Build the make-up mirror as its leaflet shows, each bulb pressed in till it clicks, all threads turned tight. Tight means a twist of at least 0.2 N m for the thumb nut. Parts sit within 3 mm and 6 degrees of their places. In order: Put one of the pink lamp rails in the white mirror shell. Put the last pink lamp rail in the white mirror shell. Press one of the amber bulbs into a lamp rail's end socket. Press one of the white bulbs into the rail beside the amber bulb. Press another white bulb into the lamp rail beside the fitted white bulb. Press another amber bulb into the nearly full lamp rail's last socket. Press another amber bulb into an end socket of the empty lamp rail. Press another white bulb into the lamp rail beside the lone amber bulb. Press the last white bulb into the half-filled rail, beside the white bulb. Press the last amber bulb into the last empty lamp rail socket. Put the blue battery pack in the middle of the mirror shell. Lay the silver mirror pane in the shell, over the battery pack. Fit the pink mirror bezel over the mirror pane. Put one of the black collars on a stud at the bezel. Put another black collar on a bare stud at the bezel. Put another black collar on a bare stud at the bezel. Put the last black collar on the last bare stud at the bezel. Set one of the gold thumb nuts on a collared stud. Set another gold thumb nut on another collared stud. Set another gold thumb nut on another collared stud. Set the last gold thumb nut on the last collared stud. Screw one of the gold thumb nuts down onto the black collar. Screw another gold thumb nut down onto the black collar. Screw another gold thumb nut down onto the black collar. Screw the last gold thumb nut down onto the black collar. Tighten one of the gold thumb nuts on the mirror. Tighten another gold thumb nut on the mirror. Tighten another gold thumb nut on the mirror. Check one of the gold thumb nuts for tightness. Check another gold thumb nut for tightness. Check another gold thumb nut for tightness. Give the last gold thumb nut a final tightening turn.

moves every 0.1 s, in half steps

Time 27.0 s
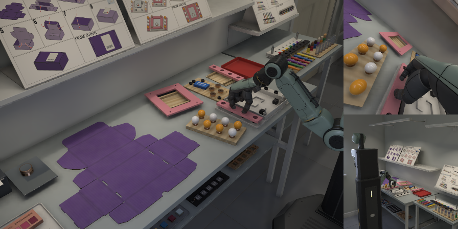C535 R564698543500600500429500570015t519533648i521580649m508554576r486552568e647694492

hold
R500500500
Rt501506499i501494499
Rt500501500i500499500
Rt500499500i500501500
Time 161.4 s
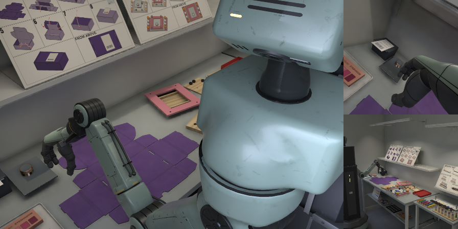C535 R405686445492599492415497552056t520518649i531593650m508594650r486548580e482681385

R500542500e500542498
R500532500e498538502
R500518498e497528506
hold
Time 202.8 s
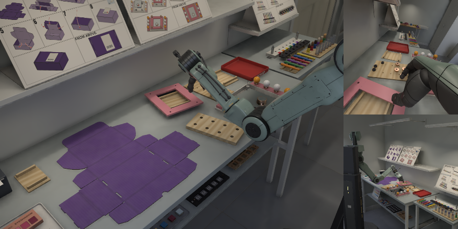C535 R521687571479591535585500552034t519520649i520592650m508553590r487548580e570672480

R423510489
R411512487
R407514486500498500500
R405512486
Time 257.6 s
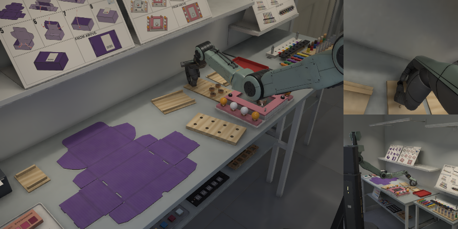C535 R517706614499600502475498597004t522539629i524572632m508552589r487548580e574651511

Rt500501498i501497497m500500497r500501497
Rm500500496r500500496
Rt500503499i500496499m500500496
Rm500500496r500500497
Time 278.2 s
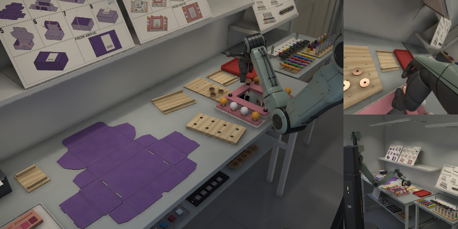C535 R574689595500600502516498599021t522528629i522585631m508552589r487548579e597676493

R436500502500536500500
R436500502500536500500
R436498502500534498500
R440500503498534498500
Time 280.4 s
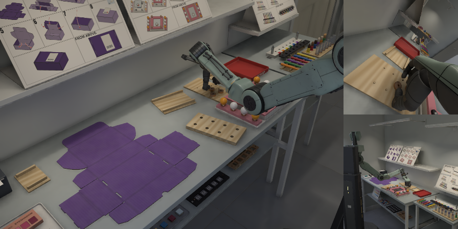C535 R542702595501600501571498571021t522528629i522585631m508552589r487548579e572660501

R500528500
R500518500
R500510500
hold
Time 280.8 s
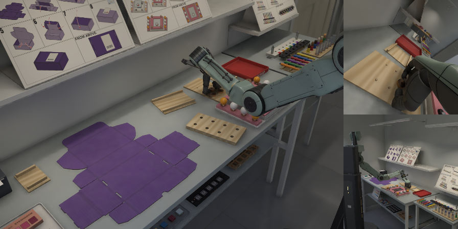C535 R542707596501600501571498571021t522528629i522585630m508552589r487548579e572661501

hold
Rt500503500i501497500
Rt500505500i501495500
hold
Ri500495500
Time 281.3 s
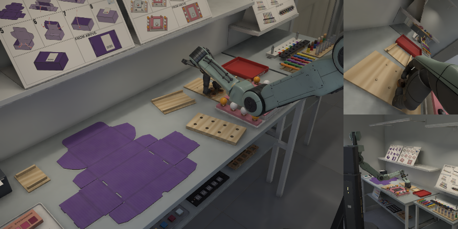C535 R542707595501600501571498571016t522531629i523581630m508552589r487548579e572661501

R500502500i500495501
Rt500502500
Rt500503500i501495500
Rt500499499i500499499
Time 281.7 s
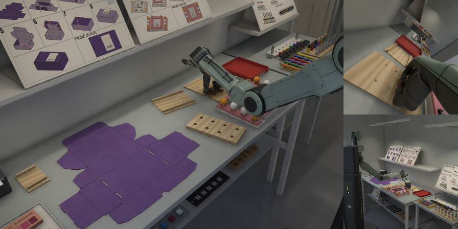C535 R542707596501600501571498571012t522533629i524576631m508552589r487548579e572661501

Rt500501499i500497499m500500499r500501499
Rt500503498i500496498m500500496r500500496
hold
Rt500504499i501495499m500500496r500500496
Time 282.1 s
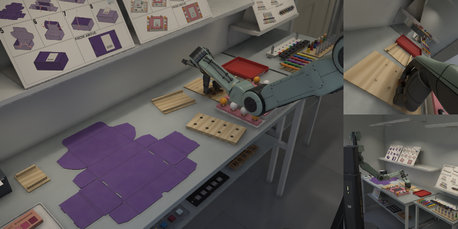C535 R542707596501600501571498571011t522534628i524576630m508552585r487548576e572661501

Rm500500496r500500497
Rm500500496r500500497
Rm500500496r500501497
hold
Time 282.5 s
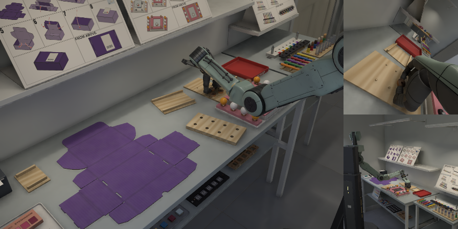C535 R542707596501600501571498571010t522535629i524576630m508552580r487549572e572661501

Rm500500496r500501497
R498494500
R498482500m500501498r500501497
R504460499
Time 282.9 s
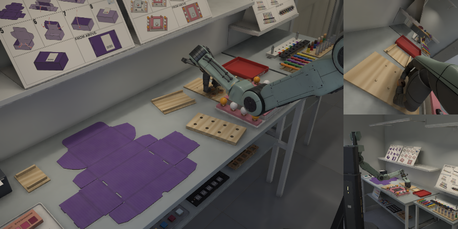C535 R542704595501600501570498571011t522535629i524576631m508553577r487550568e572661501

R511438496m500502499r500502499
R527430489500498500500
R547438480500490500500
R563458471500480500500
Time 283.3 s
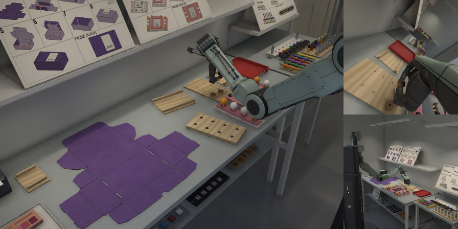C535 R549690592501600502566498575011t522535629i524576631m508554576r487552568e575663500

R571478469498472500500
R580492467498468498500
R589500460500468498500
R596502455500468500500
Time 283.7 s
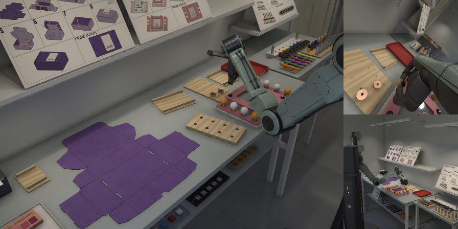C535 R568689585501600502547498588011t522535629i524576631m508554576r487552568e588675490

R600500456498466500500
R600500458498466500500
R600502456498468500500
R598502456500468500500
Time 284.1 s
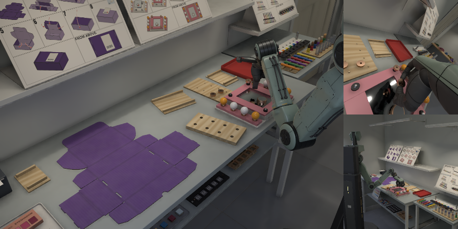C535 R590689575500600502523498597011t522535629i524576631m508554576r487552568e603683479

R598500456500468500500
R598500458498470500500
R593500461498470500500
R580500465498474500500
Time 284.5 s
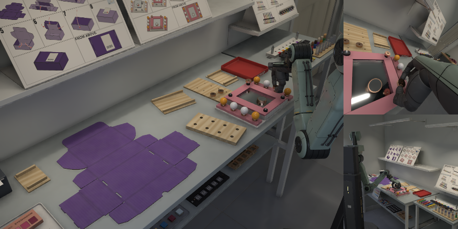C535 R611688567500600502499498600011t522535629i524576631m508554576r487552568e614687470

R560500473500480500500
R536500484500488500500
R515500495
hold
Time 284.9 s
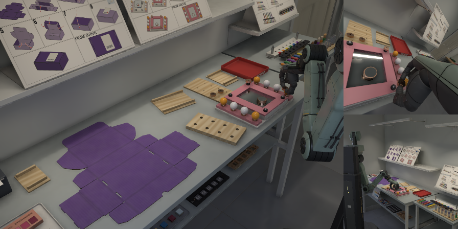C535 R617689564499600502491498600011t522535629i524576631m508554576r487552568e618688468

hold
hold
hold
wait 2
R500502500
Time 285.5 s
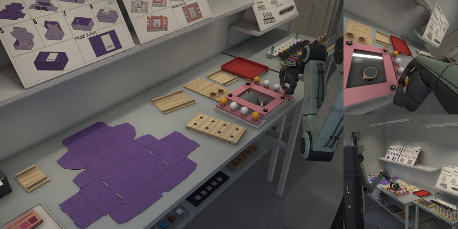C535 R617689564499600502492498600011t522535629i524576631m508554576r487552568e618688468

R498506498
R498510498
R498512498
R496512497
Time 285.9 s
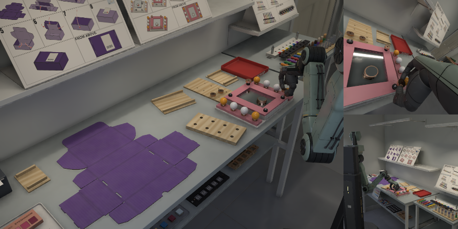C535 R617691563499600502492498600011t522535629i524576631m508554576r487552568e618688467

R496510497
R498510500500500498500
R498510500
R498510500
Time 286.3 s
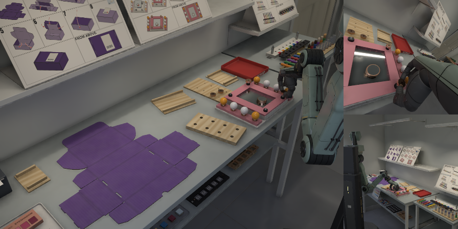C535 R616693563500600502491498600011t522535629i524576631m508554576r487552568e617689465

R500508500
R500508498
R500506498
R500506500
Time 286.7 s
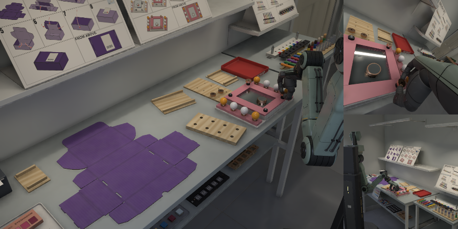C535 R616695563500600502492498600011t522535629i524576631m508554576r487552568e617689463

R500506500
R500506500
hold
hold
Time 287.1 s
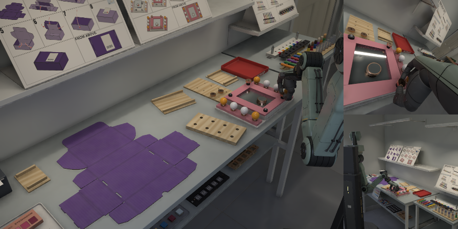C535 R616696563500600502492498600011t522535629i524576631m508554576r487552568e617689463

R500502498500516500500
R500502498500532500500
R498502498500538500500t501502499i500495497r500500499
R498500498500540500500
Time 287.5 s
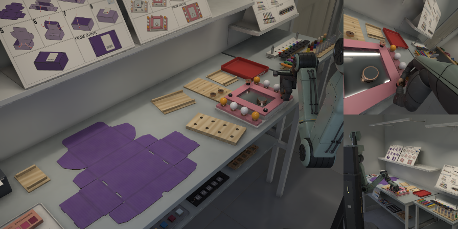C535 R616696563500600502515498599011t522535629i524576630m508554576r487552567e616689462

R500500498500538500500
R500500498500538500500
R498500500500538500500
R498500500500538498500
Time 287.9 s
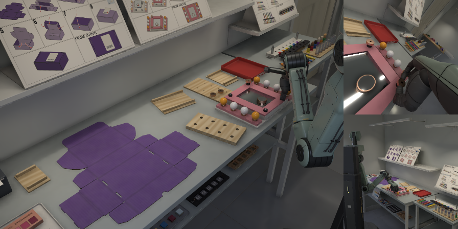C535 R616696563500600502543498590011t523535629i524576630m508554576r487552567e613689462

R498500498500538498500
R498502498500536500500
R498500500500522500500
hold
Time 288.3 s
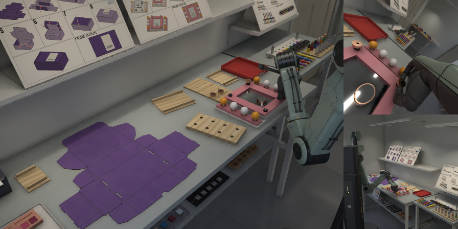C535 R616696563501600502561498579011t523535629i524576630m508554576r487552567e611688465

R500500500
hold
Ri500496499
Rt500501500i500499500
Rt500499500i500501500
hold
Rt500499500
Rt500499500i500501500
Rt500496500i499503500
Rt500492502i499507500m500499504r500499504
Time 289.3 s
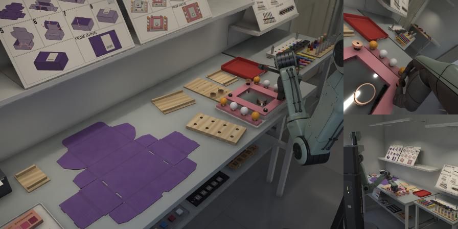C535 R616696563501600502560498580015t523532629i523579630m508554576r487552567e611688465

Rt500495500m500498508r500498506
Rt500499499m500498509r500499506
Rm500500507r500499507
Rm500500505r500499506
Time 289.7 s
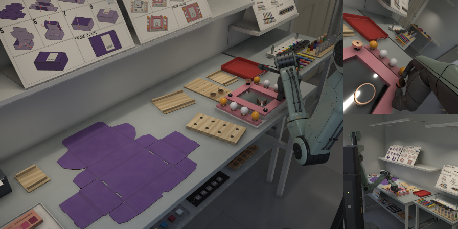C535 R616696563501600502560498580021t523528628i522585630m508552586r487550575e611688465

Rm500500504r500499505
R500494500
R500486500
R500484500
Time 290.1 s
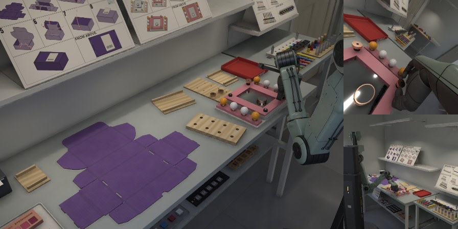C535 R616694563501600502560498580021t523528628i522585630m508552589r487549579e611688466

R500486500
R500490500
hold
hold
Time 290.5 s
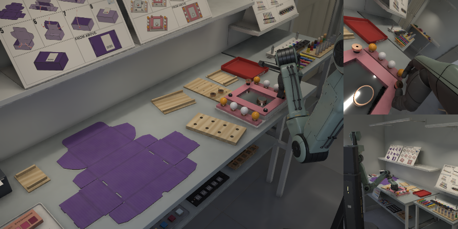C535 R616692563501600502560498580021t523528628i522585630m508552589r487549579e611688467

hold
R500498500
R500488500e500488502
R500474500e500472500
R500462500e500460500
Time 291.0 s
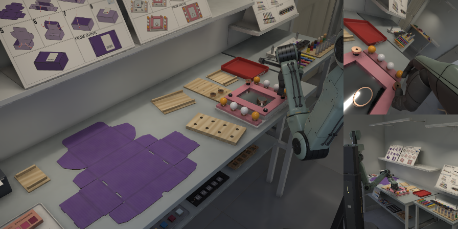C535 R616688563501600502560498580021t523528628i522585630m508552589r487549579e611685467

R500454498e499458504
R500450498e499458506
R500452500e499458506
R500458502e499458504
